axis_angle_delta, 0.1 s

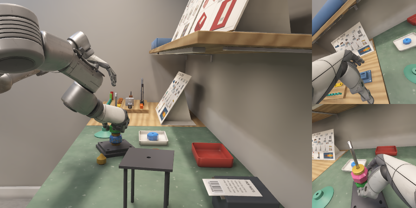R 584 -140 95, 21 68 -70, 95 -30 0, 27, tips 13 19 134, 17 76 136, 6 47 76, -10 44 68. L 603 249 215, 0 0 -100, -100 -1 0, 104, tips 9 10 133, 25 -112 135, 6 -113 135, -11 -113 131. Base. Camera 352 -1077 360, 38 91 -18, 93 -38 3

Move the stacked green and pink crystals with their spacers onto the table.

right position: 0.0 0.0 2.4; rotation: -0.66 -0.74 -0.16 0.1; gripper: 1.2; thumb: 0.1 1.5 -0.2; index: 0.1 -1.6 -0.3; middle: 0.0 0.0 -0.2; ring: 0.0 0.0 -0.2
left position: 0.0 0.0 0.0
base: 0.0 0.0 0.0
